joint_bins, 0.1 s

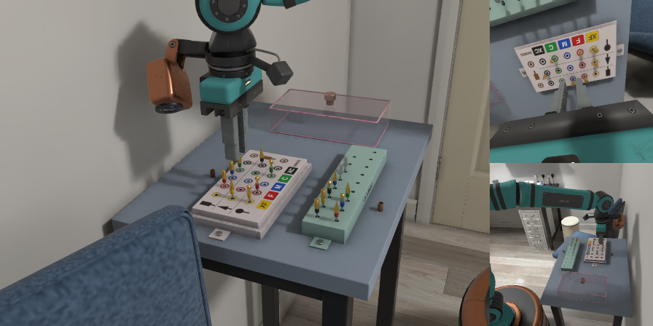R joints -49 9 97 0 73 30, 509 514 77, 0 0 -100, -32 95 0, 17. Camera -24 1024 442, 63 -62 -47, -72 -69 -5

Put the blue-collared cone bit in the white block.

126 121 136 128 127 130 41
